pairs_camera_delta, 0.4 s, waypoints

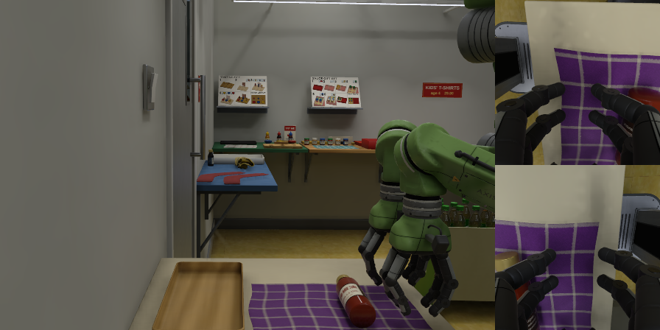R 280 212 992, -1 99 12, 100 1 1, 48, tips 18 -32 147, 18 32 147, -18 32 146, -18 -32 146. L 280 229 854, -1 99 13, -100 -1 -2, 29, tips 18 23 147, 18 -22 147, -18 -22 147, -18 22 147. Base. Camera 372, 1 -99 -12

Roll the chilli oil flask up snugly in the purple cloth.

R: position x=+0 y=+20 z=+2 rotation rx=+0.5 ry=+0.1 rz=-0.1 grip=-17 thumb thumb_x=+0 thumb_y=+9 thumb_z=+0 index index_x=+0 index_y=-7 index_z=+0 middle middle_x=+0 middle_y=-8 middle_z=+0 ring ring_x=+0 ring_y=+8 ring_z=+0 | L: position x=-2 y=+20 z=+2 rotation rx=+0.0 ry=+0.5 rz=+0.0 grip=+1 thumb thumb_x=+0 thumb_y=+0 thumb_z=+0 index index_x=+0 index_y=+0 index_z=+0 middle middle_x=+0 middle_y=+0 middle_z=+0 ring ring_x=+0 ring_y=+0 ring_z=+0 | base forward=+0 left=+0 turn_left=+0.0
